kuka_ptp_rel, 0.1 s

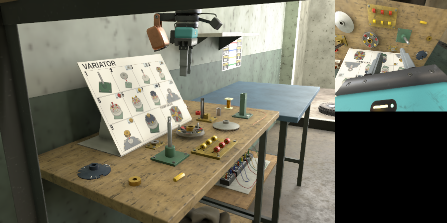R joints 27 -7 96 1 89 -23, 536 -243 249, 5 -1 -100, 8 100 -1, 49. Camera 455 563 344, 16 -95 -26, -99 -16 -2

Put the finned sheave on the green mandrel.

PTP_REL {A1 2.25, A2 -0.59, A3 1.93, A4 0.26, A5 -2.81, A6 0.74}
GRIP(40.0)
